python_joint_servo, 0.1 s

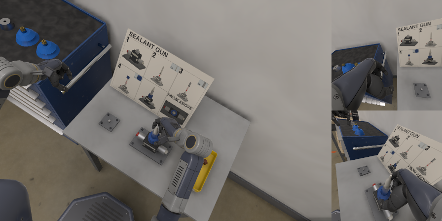R joints 6 25 -13 89 42 -89 -15, 478 -37 146, -27 31 -91, 78 63 -2, 34, tips 16 12 124, 15 81 125, 7 43 74, -10 40 66, -21 39 59. L joints 90 41 -69 121 44 -85 38, 434 326 240, 15 -31 -94, -91 -42 -1, 21, tips 15 -22 124, 15 -73 125, 6 -43 74, -10 -40 66, -21 -39 59. Torso joints 710. Base. Camera 174 -118 959, 45 11 -88, 50 -85 15
right.servo_j([0.097, 0.440, -0.223, 1.559, 0.725, -1.554, -0.253])
right.gripper.move(0.034)
right.move_thumb(0.016, 0.012, 0.124)
right.move_index(0.015, 0.081, 0.125)
right.move_middle(0.007, 0.043, 0.074)
right.move_ring(-0.010, 0.040, 0.066)
right.move_little(-0.021, 0.039, 0.059)
left.servo_j([1.562, 0.724, -1.200, 2.112, 0.774, -1.479, 0.667])
left.gripper.move(0.021)
left.move_thumb(0.015, -0.022, 0.124)
left.move_index(0.015, -0.073, 0.125)
left.move_middle(0.006, -0.043, 0.074)
left.move_ring(-0.010, -0.040, 0.066)
left.move_little(-0.021, -0.039, 0.059)
torso.move(0.710)
base.move(0.000, 0.000, 0.000)

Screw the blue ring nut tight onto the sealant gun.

right.servo_j([0.106, 0.546, -0.236, 1.336, 0.876, -1.636, -0.515])
right.move_thumb(0.016, 0.013, 0.124)
right.move_index(0.015, 0.080, 0.125)
right.move_middle(0.006, 0.043, 0.073)
left.servo_j([1.564, 0.724, -1.200, 2.113, 0.775, -1.479, 0.666])
left.move_index(0.015, -0.072, 0.125)
